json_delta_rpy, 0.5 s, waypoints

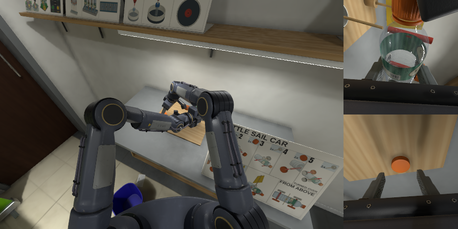R 681 -51 79, 25 29 -92, -76 65 0, 63. L 546 -261 160, 48 -84 -24, 24 -14 96, 57. Base. Camera 54 -11 677, 69 -9 -72, -12 -99 0

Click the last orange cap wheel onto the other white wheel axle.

{"right": {"position": {"x": 3.4, "y": 3.5, "z": -10.4}}, "left": {"position": {"x": 0.4, "y": -0.7, "z": -2.9}, "rotation": {"roll": 0.3, "pitch": 0.0, "yaw": 0.0}, "grip": 0.43}, "base": {"forward": 0.1, "left": 0.0, "turn_left": 0.0}}
